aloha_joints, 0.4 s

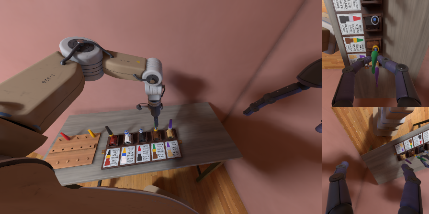R joints 151 18 -121 100 -72 55 75, 345 -194 448, 0 0 -100, 0 100 0, 126, tips 0 -74 146, 0 74 147. L joints 100 16 -112 86 -71 11 7, 425 180 165, 0 0 -100, 88 47 0, 10, tips 0 12 146, 0 -15 146. Torso joints 639. Base. Head 20 45. Camera 93 28 651, 66 24 -71, 34 -94 0
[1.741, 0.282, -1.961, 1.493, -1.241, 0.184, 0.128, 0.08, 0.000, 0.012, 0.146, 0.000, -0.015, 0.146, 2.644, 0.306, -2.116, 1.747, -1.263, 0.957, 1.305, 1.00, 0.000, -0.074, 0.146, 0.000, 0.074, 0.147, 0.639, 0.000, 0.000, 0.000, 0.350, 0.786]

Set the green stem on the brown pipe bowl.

[1.741, 0.289, -1.962, 1.497, -1.240, 0.182, 0.125, 0.00, 0.000, 0.003, 0.141, 0.000, 0.000, 0.140, 2.644, 0.306, -2.116, 1.747, -1.263, 0.957, 1.305, 1.00, 0.000, -0.074, 0.146, 0.000, 0.074, 0.147, 0.639, 0.000, 0.000, 0.000, 0.349, 0.786]
